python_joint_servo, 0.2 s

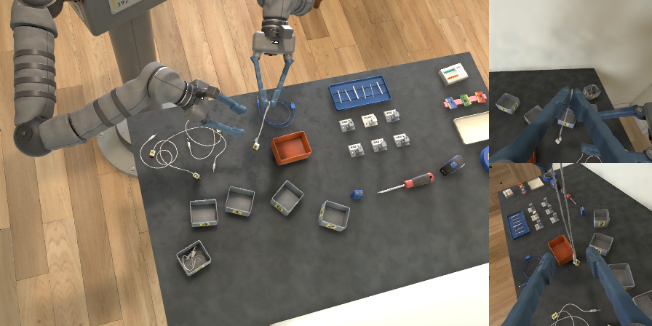R joints 72 37 -65 119 77 -74 -126, 570 13 1095, 55 60 -59, 74 -68 0, 50. L joints 64 31 -34 117 84 -96 -127, 610 62 1216, 69 -55 -47, -62 -78 0, 0. Camera 941 -390 2226, -22 28 -93, 60 80 10
right.servo_j([1.259, 0.642, -1.127, 2.083, 1.341, -1.287, -2.204])
right.gripper.move(0.050)
left.servo_j([1.114, 0.538, -0.601, 2.050, 1.466, -1.683, -2.216])
left.gripper.move(0.000)

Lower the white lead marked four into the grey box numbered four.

right.servo_j([1.271, 0.612, -1.137, 2.045, 1.350, -1.296, -2.211])
right.gripper.move(0.046)
left.servo_j([1.113, 0.539, -0.600, 2.050, 1.466, -1.683, -2.217])
